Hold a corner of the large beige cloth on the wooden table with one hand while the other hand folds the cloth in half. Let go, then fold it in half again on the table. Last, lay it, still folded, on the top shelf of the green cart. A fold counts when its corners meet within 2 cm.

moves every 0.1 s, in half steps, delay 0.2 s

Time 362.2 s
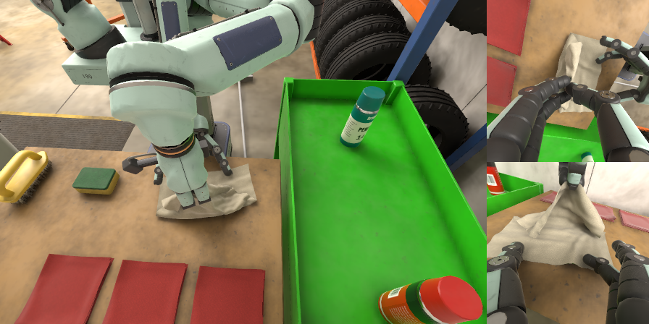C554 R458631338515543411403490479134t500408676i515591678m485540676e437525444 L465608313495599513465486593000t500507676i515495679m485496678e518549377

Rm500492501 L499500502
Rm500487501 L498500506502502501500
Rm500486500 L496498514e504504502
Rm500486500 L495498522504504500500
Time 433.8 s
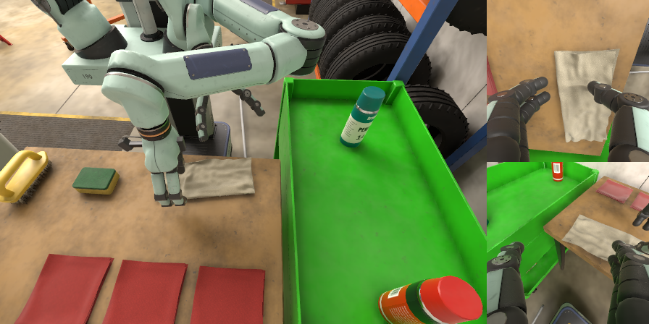C554 R483614371538567436414500449152t500408676i515591678m485590678e411493433 L450625327500600496494504600070t500548677i515455678m485455678e523568380

L563512460e513522514
L554516466e509522510
L539518475e504522506
L521522487e502522505
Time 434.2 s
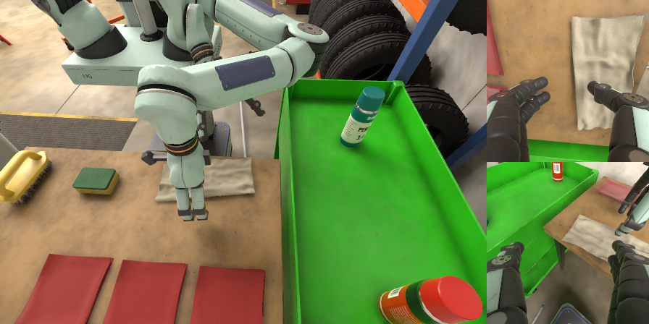C554 R483614371538567436414500449152t500408676i515591678m485590678e411493433 L466626318500600496494504600070t500547677i515455678m485455678e527571383

L509524495e500524504
L503522499
L499516497
L499508493
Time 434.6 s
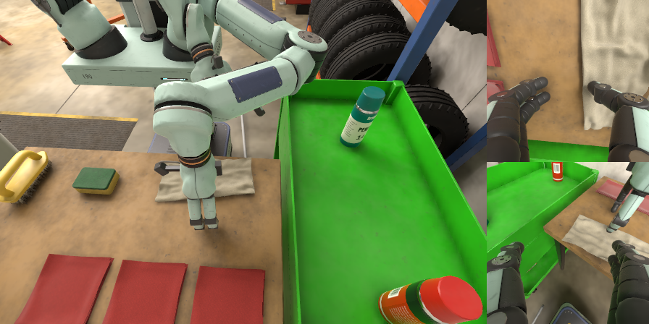C554 R483614371538567436414500449152t500408676i515591678m485590678e411493433 L470630316500600496494504600070t500547677i515455678m485455678e527576384

L501508487t500499500
L502508481
L502506475
L501506472t500498500
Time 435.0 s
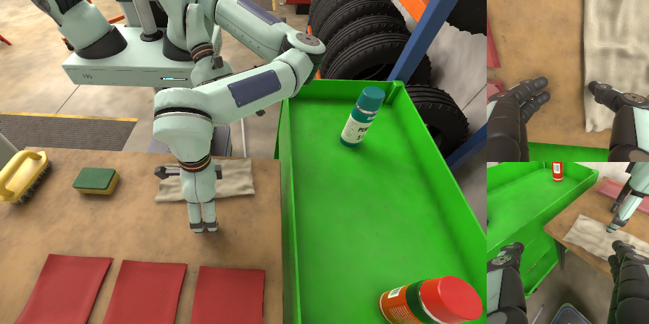C554 R483614371538567436414500449152t500408676i515591678m485590678e411493433 L470631314500600497494503600071t500548677i515455678m485455678e526577383

L502506470
L501506472t500497500e483516488
L500506474
L500506480
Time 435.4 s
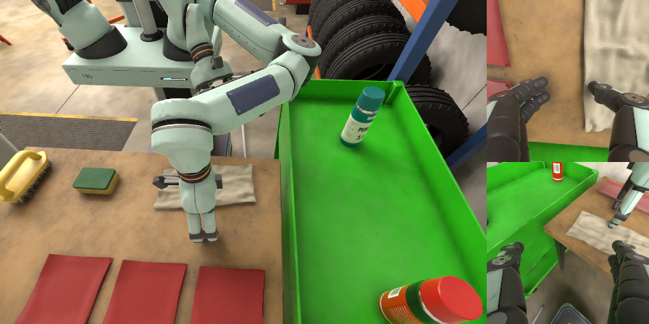C554 R483614371538567436414500449152t500408676i515591678m485590678e411493433 L470631308500600497494503600071t500548677i515455678m485455678e523576381

L502506486
hold
L500506496
hold
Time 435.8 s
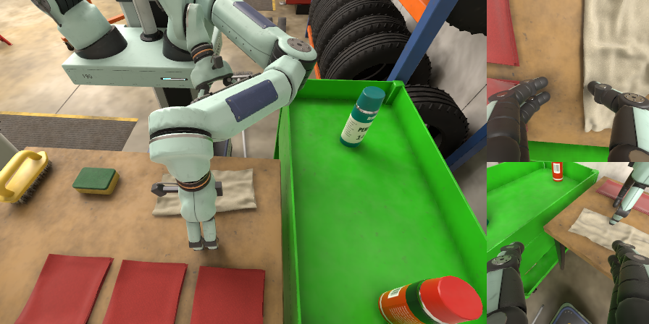C554 R483614371538567436414500449152t500408676i515591678m485590678e411493433 L470631305500600497494503600070t500547677i515455678m485455678e520577378

hold
Rt500499498
Rt500501500
Rt500524508 Lt500497500
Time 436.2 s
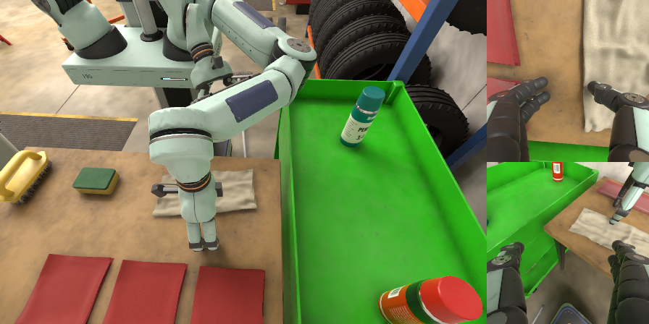C554 R483614371538567436414500449152t500408676i515591678m485590678e411493433 L470631304500600497494503600070t500547677i515455678m485455678e520577378

Rt500527509
Rt500527508
Rt500528504
Rt500525503 Lt500498500
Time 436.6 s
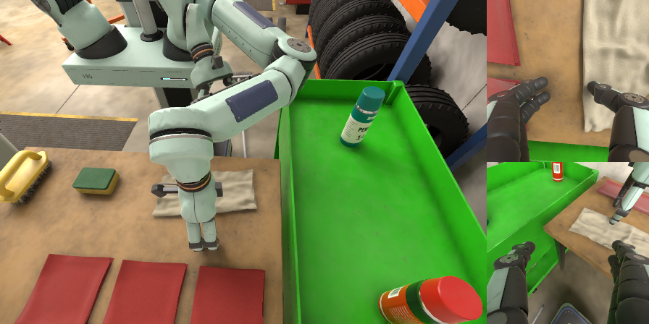C554 R483614371538567436414500449138t500430684i515591678m485590678e411493433 L470631304500600497494503600069t500547676i515455678m485455678e520577378

Rt500518501
Rt500512499
Rt500507499
Rt500507498 Lt500499501
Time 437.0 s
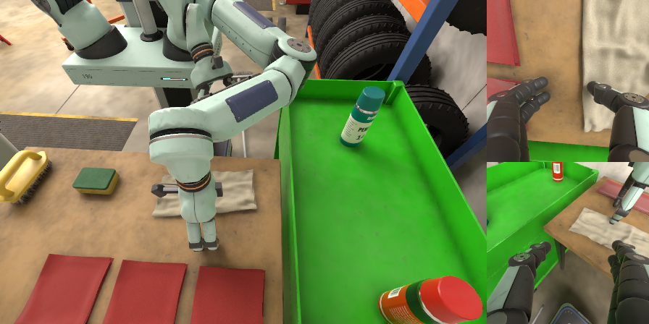C554 R483614371538567436414500449110t500458687i515591678m485590678e411493433 L470631304500600497494503600069t500546676i515455678m485455678e520577378

Rt500507498
R501500498t500507498
R505502493498500499500t500507497
R513506486496498498500t500507497 Lt500499500
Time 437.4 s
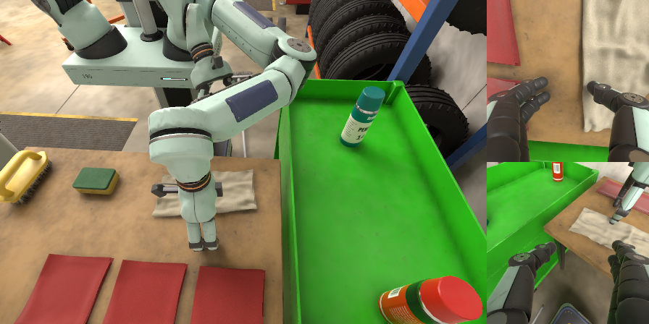C554 R483614371538567436414500449101t500467685i515591678m485590678e411493433 L470631304500600497494503600069t500546677i515455678m485455678e520577378

R525512478494498498500t500506497 Lt500499500
R535516469493498495500t500507497 Lt500501500
R540518463492496494500t500507496
R541518459490494493500t500506496
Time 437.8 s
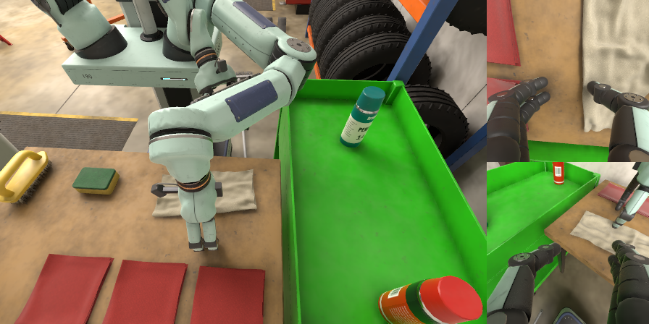C554 R487616367539564434414500448091t500476681i515591678m485590678e413496431 L470631304500600497494503600069t500546677i515455678m485455678e520577378

R543518460490494493500t500504497
R541518461492496494500
R537520464493498495500
R534520467
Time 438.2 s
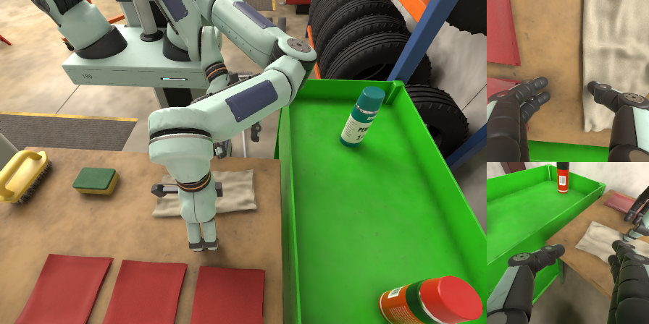C554 R495619360543559432416499446084t500483677i515591678m485590678e418505426 L470631304500600497494503600070t500547676i515455678m485455678e520577378

R530520470
R527518472
R518514479
R513508486
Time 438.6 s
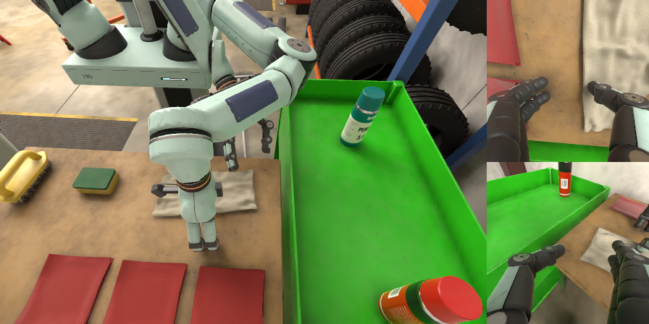C554 R503624352545556431416499445084t500484676i515591678m485590678e422513423 L470631304500600497494503600070t500547676i515455678m485455678e520577378

R505504493
hold
hold
hold
